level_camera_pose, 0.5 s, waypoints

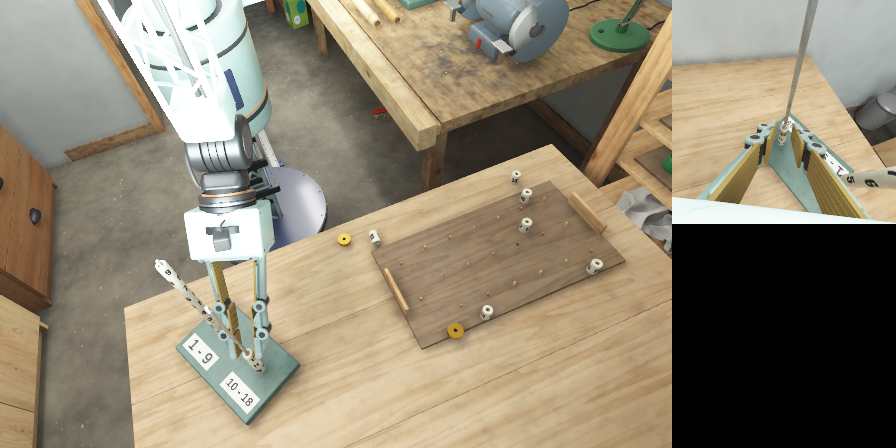R -234 683 248, -1 74 -67, -100 0 1, 30. Camera 805, -10 81 58, 99 12 0
R441671312499574433400500501030

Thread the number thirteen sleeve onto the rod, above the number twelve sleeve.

R454671327505574433400500493030
